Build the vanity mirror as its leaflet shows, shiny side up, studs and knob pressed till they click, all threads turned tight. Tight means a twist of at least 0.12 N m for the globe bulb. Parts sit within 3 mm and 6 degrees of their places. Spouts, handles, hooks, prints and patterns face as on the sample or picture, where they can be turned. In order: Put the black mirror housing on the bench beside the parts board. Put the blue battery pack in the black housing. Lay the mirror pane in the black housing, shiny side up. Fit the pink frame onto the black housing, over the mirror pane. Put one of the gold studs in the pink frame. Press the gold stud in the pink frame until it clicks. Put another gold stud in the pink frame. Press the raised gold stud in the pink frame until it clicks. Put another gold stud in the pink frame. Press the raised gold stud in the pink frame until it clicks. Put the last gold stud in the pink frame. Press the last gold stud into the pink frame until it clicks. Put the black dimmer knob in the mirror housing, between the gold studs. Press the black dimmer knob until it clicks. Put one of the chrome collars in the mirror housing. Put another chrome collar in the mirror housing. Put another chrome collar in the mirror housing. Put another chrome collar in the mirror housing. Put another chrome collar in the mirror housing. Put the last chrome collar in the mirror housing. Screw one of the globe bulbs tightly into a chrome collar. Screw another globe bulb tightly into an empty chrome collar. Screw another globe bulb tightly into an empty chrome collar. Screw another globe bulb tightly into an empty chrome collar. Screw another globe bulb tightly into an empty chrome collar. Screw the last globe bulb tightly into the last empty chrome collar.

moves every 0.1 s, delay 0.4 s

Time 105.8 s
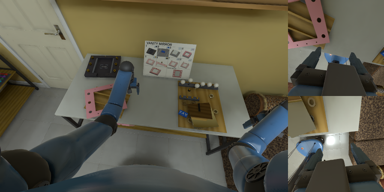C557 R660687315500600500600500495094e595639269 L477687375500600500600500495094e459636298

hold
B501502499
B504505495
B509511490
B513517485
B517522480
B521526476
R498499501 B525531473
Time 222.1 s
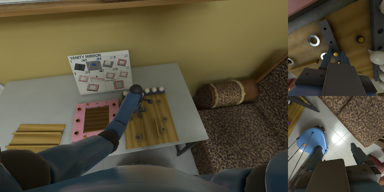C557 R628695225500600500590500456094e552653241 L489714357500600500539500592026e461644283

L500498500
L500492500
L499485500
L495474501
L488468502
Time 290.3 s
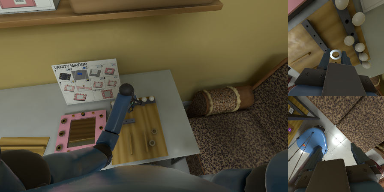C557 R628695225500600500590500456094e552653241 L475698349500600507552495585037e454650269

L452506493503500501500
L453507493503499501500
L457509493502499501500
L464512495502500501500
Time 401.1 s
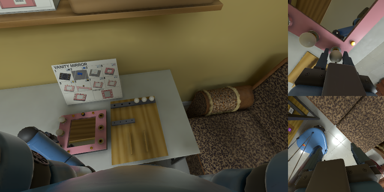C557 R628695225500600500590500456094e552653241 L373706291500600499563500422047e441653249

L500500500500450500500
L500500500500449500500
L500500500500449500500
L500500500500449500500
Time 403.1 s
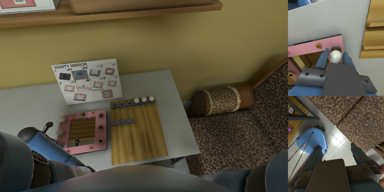C557 R628695225500600500590500456094e552653241 L373705291500600500400500505047e441653249

L500500500500469500500
L500500500500483500500
L500500500500495500494
hold
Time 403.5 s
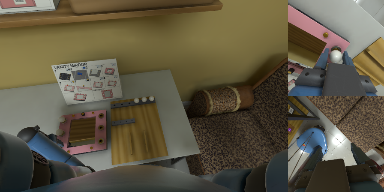C557 R628695225500600500590500456094e552653241 L373705291500600500421500438047e441653249

L500500500499500500494
hold
L500500500500500500494
hold
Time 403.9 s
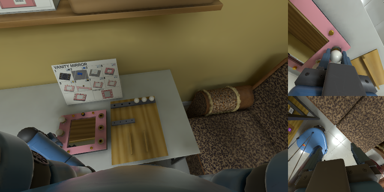C557 R628695225500600500590500456094e552653241 L373705291500600500431500427037e441653249

hold
L500500500500512500500
L500500500500526500500
L500500500500538500500
L500500500500546500500
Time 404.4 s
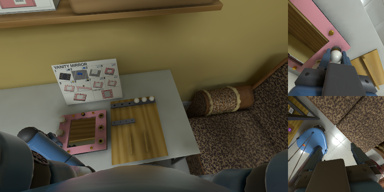C557 R628695225500600500590500456094e552653241 L373706291500600500432500427036e441653249

L500500500500549500500
L500500500501550500500
L500500500501551500500
L500500500500551500500
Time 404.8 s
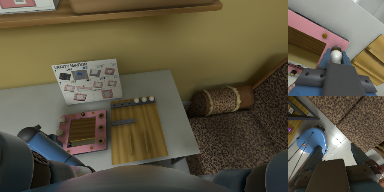C557 R628695225500600500590500456094e552653241 L373706291500600500407500464036e441653249

L500500500500551500500
L500500500500549500500
L500500500500536500500
L500500500500523500500
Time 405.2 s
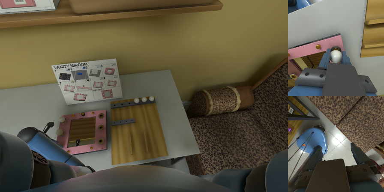C557 R628695225500600500590500456094e552653241 L373706291500600500408500539036e441653249

L500500500500518500500
L500500500500517500500
L500500500500517500500
L500500500500519500500
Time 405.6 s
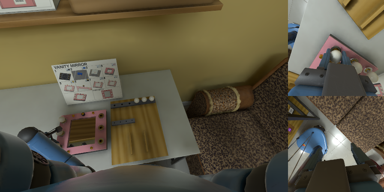C557 R628695225500600500590500456094e552653241 L373706291500600500451500587036e441653249

L500500500500531500500
L501500500500544500500
L501500500500549500500
L500500500500550499500
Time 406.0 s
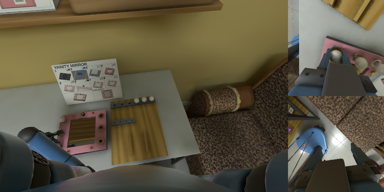C557 R628695225500600500590500456094e552653241 L373706291500600500477500597036e441653249

L500500499500551499500
L500500499500551500500
L501500500500551500500
L501500500500551499500
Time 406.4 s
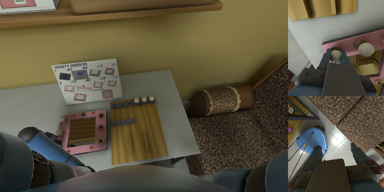C557 R628695225500600500590500456094e552653241 L373706291500600500537500593036e442653249

L500500499500551499500
L500500499500551500500
L500500499500551500500
L500500499500551499500
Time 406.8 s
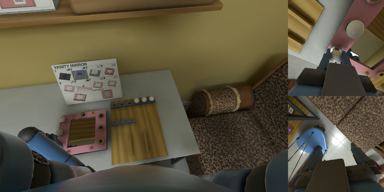C557 R628695225500600500590500456094e552653241 L373706291500600500595500531036e442653249

L500500499500550499500
L500500499500550500500
L500500499500551500500
L500500500500551499500
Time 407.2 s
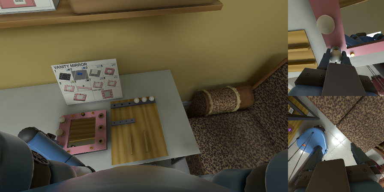C557 R628695225500600500590500456094e552653241 L373706290500600500589500455036e441653249

L500500500500551500500
L500500499500549500511
L500500499500541500500
L500500499500531500500
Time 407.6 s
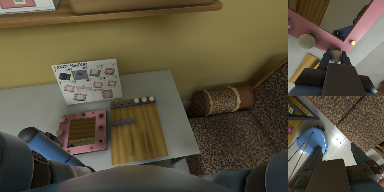C557 R628695225500600500590500456094e552653241 L373706291500600500541500409036e442653249

L500500500500517500500
L500500500
hold
hold
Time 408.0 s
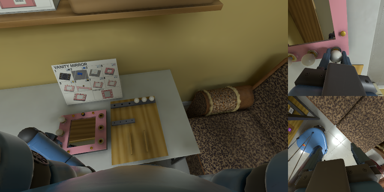C557 R628695225500600500590500456094e552653241 L373706290500600500471500404047e442653249

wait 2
L500500500500488500500
L500500500500474500500
L500500500500462500500
L500499500499453500500
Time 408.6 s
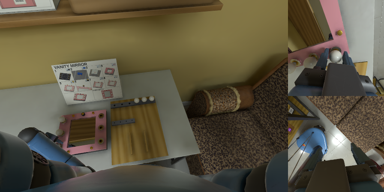C557 R628695225500600500590500456094e552653241 L373706290500600500467500406047e442653249

L500499500499449500500
L500500500500448500500
L500500500500448500500
L500500500500448500500
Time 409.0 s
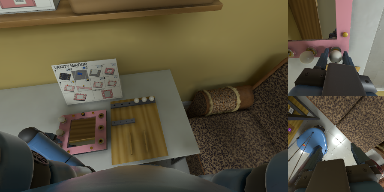C557 R628695225500600500590500456094e552653241 L373706291500600500501500400047e442653249

L500500500500448500500
L500500500500448500500
L500500500500448500500
L500500500500448500500
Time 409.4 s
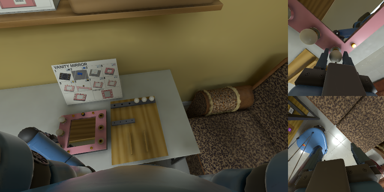C557 R628695225500600500590500456094e552653241 L373706291500600500578500438047e441653249

L500500500500448500500
L500499500500448500500
L500499500500448500500
L500500500500448500500
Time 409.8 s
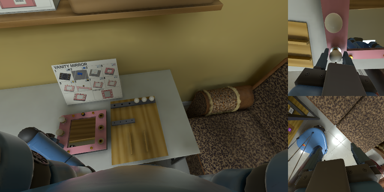C557 R628695225500600500590500456094e552653241 L373706291500600500599500513047e442653249

L500500500500448500500
L500500500500448500500
L500500500500448500500
L500500500500448500500
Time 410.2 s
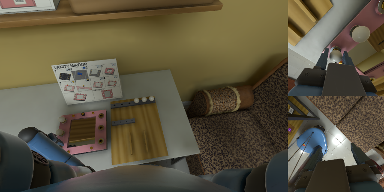C557 R628695225500600500590500456094e552653241 L373706291500600500560500580047e442653249

L500500500500448500500
L500500500500450500494
L500499500500458500500
L500499500500469500500
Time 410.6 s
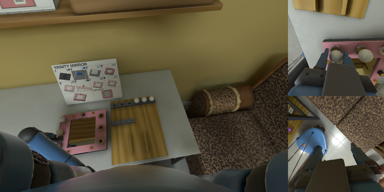C557 R628695225500600500590500456094e552653241 L373706291500600500485500599047e442653249

L500500500500483500500
L500500500500495500494
hold
L500500500500500500494
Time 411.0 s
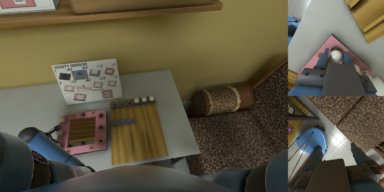C557 R628695225500600500590500456094e552653241 L373706291500600500426500567042e441653249

hold
L500500500500500500494
hold
hold
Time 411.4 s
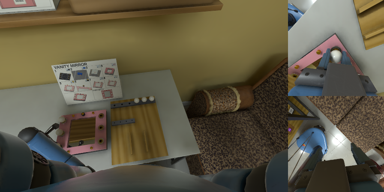C557 R628695225500600500590500456094e552653241 L373706291500600500420500560037e441653249

L500500500500513500500
L500500499500527500500
L500500500501539500500
L500500500500548500500
L500500500500552500500
L500500500501553500500
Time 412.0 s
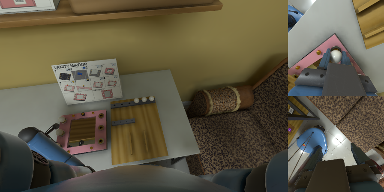C557 R628695225500600500590500456094e552653241 L373706291500600500429500570036e441653249

L500500500500553500500
L500500500500553500500
L500500500501554500500
L500500500500554500500
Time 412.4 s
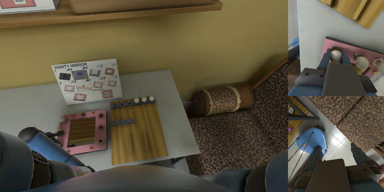C557 R628695225500600500590500456094e552653241 L373706291500600500483500599036e441653249

L500500500500554499500
L500500500500553499500
L500500500500553500500
L500500500500553499500
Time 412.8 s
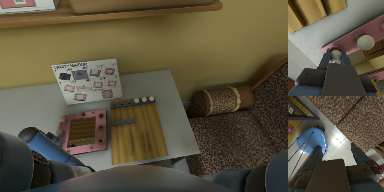C557 R628695225500600500590500456094e552653241 L373706291500600500568500573036e442653249

L500500500500553499500
L500500500500554499500
L500500500500554499500
L500500500500551499500
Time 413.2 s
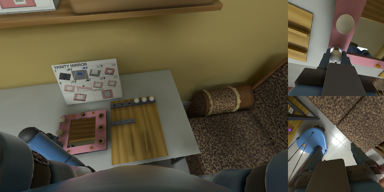C557 R628695225500600500590500456094e552653241 L373706291500600500600500500036e441653249

L500500500500543499500
L500500500500532500500
L500500500500518500500
hold
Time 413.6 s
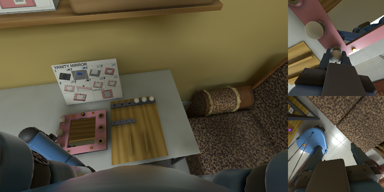C557 R628695225500600500590500456094e552653241 L373707291500600500576500435036e441653249

hold
L501500500500502500516
hold
hold
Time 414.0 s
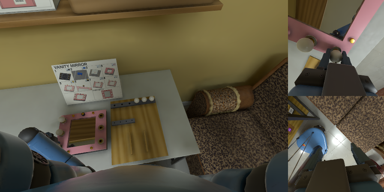C557 R628695225500600500590500456094e552653241 L373707291500600500537500407037e442653249

hold
hold
hold
L499493499
